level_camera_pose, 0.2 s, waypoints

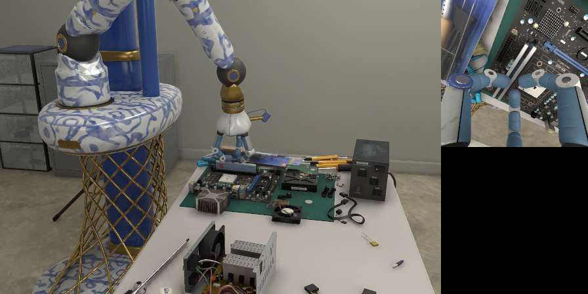R 36 450 1171, 4 99 13, -29 14 -95, 16, tips 0 -16 133, 14 8 132, -14 8 132. Camera 497, 0 33 94, 100 1 0
R509613543504599513471514405016t500500500i500500500m500500500

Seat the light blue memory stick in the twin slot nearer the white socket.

R509614542505599516472517406018
